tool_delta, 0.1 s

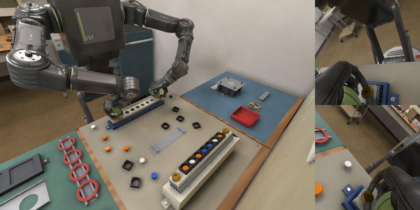R -201 480 516, -2 100 -1, -87 -1 49, 9, tips 15 30 107, 18 64 108, 7 45 62, -10 42 56, -22 42 51. L 7 480 690, -1 100 -2, 98 1 -21, 9, tips 20 -30 107, 17 -64 109, 6 -45 63, -10 -42 56, -22 -41 51. Base. Camera 520, 1 61 79, 100 -1 0

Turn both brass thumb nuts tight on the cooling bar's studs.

R502500500500500536491t506524486i505478485m500500500r500499500l501500500 L500500501500501536491t499476486i506525483m500500500r500500500l501500500 B500500500
